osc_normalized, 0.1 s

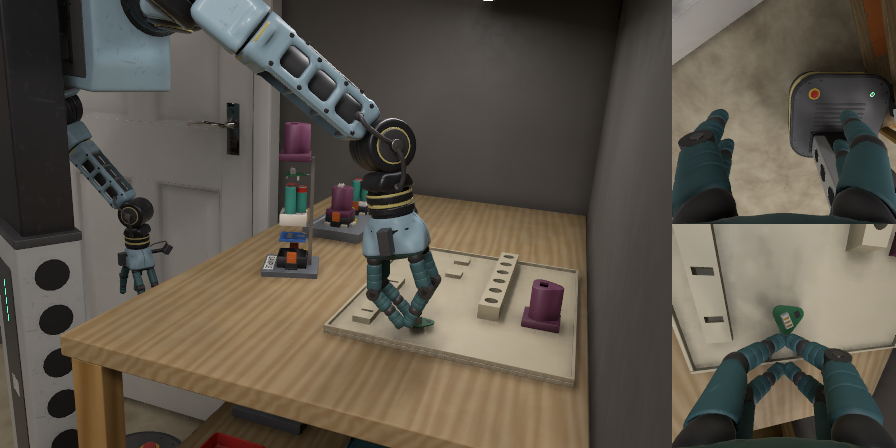R 179 -662 903, 11 -20 -97, 47 -85 22, 0, tips 19 -5 131, 19 8 131, -19 6 132, -19 -6 132. L 181 249 608, 0 0 -100, 0 -100 0, 112, tips 19 66 131, 19 -66 131, -19 -66 131, -19 66 131. Base. Camera -372 -1151 1224, 63 73 -27, 77 -64 5

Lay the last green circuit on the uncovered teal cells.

[0.016, -0.004, 0.017, 0.038, 0.036, 0.086, 0.97, 0.000, -0.040, 0.006, 0.000, 0.035, 0.006, 0.000, 0.044, 0.006, 0.000, -0.044, 0.006, 0.000, 0.000, 0.000, 0.000, 0.000, 0.000, -1.00, 0.000, 0.000, 0.000, 0.000, 0.000, 0.000, 0.000, 0.000, 0.000, 0.000, 0.000, 0.000, 0.000, 0.000, 0.000]
